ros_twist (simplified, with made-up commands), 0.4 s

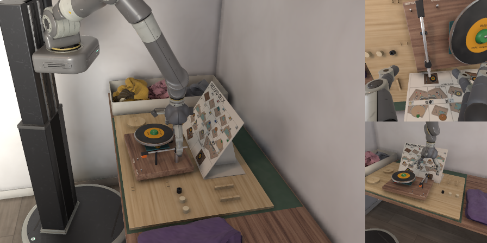R 546 -169 169, 3 4 -100, -17 98 3, 135, tips 0 -81 177, 30 125 157, 0 77 178, -30 125 156. Base. Camera 602 -1379 959, -3 87 -50, 100 5 3

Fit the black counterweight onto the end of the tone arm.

twist: {linear: {x: 0.006, y: -0.048, z: 0.020}, angular: {x: 0.01, y: -0.23, z: -0.83}}
gripper: {position: 0.108}
thumb: {thumb_x: 0.000, thumb_y: 0.022, thumb_z: 0.001}
index: {index_x: 0.000, index_y: 0.000, index_z: 0.000}
middle: {middle_x: 0.000, middle_y: -0.036, middle_z: 0.000}
ring: {ring_x: 0.000, ring_y: 0.000, ring_z: 0.000}
cmd_vel: {linear: {x: 0.000, y: 0.000}, angular: {z: 0.000}}
